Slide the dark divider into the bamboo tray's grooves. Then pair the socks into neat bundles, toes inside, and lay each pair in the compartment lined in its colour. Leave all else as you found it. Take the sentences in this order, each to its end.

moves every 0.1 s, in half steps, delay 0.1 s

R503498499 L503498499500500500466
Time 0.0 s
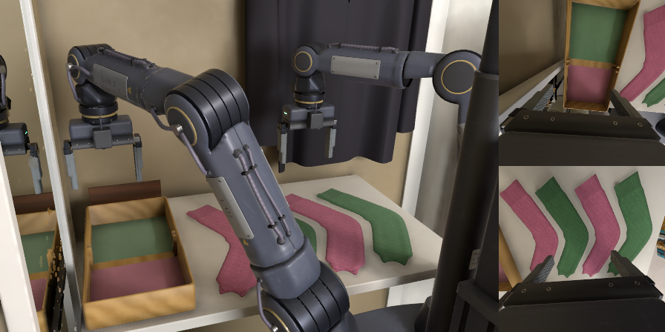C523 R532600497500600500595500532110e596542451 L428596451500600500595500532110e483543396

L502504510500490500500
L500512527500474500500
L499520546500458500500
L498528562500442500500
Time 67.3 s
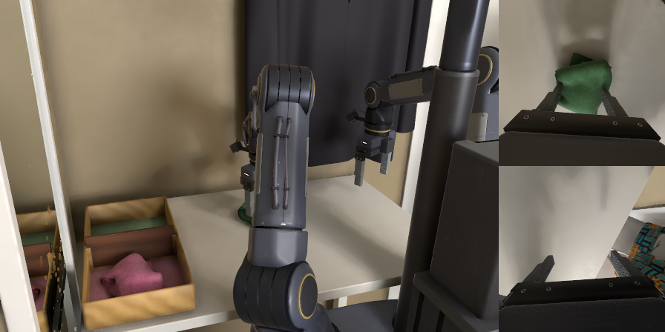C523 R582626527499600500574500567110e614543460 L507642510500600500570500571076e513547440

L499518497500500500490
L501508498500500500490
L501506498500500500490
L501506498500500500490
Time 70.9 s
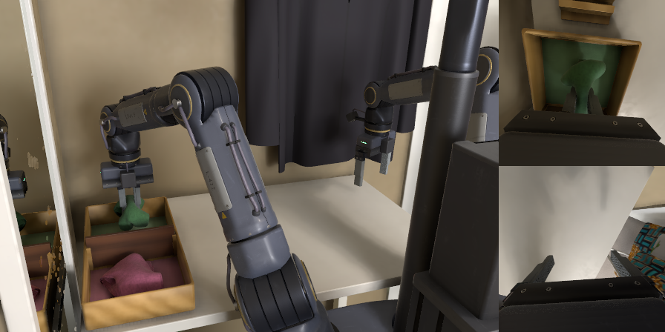C523 R581626527499600500574500567110e614543460 L429630483500600500595500530018e479547428

L499558497502502501500
L501540498502502501540
L501520498500502500540
L501510498500500500540
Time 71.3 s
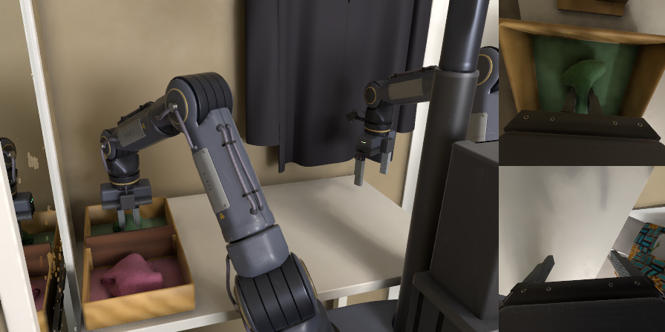C523 R582626527499600501574500567110e614543460 L427644482500600500596500529018e476550432

L501508498500500500540
L501506498500500500540
L501502498500500500540
L501500498500500500530
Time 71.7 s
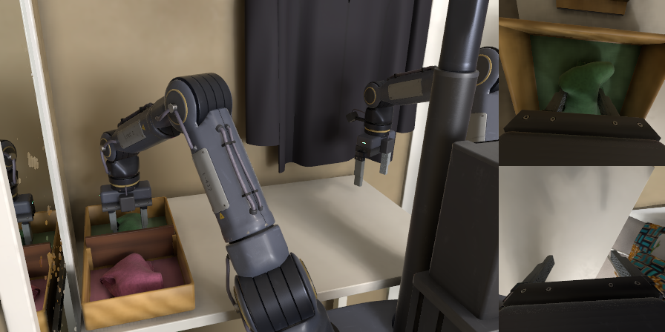C523 R581626527499600500574500567110e614543460 L427645482500600500596500529063e476550432

hold
hold
hold
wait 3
L503468499
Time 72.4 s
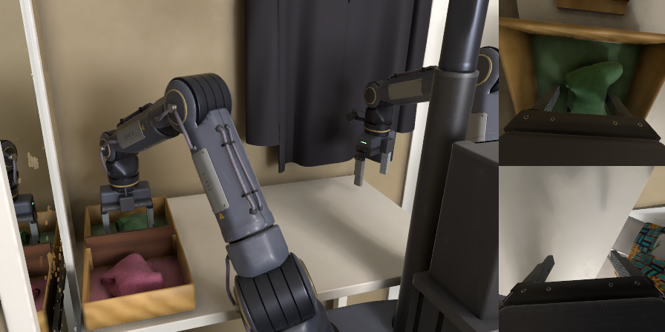C523 R581626527499600500574500567110e614543460 L427645482500600500596500529086e476550432

L504436497
L504410493
L505400487500500500524
L510398471
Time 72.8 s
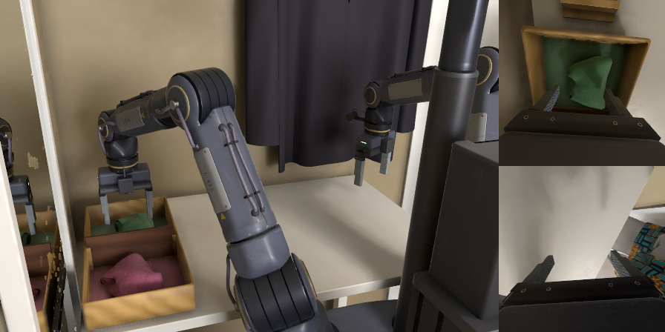C523 R581626527499600500574500567110e614543460 L428633482500600500596500529086e478547427

L514406455
L514430455
L512450463
L508472480
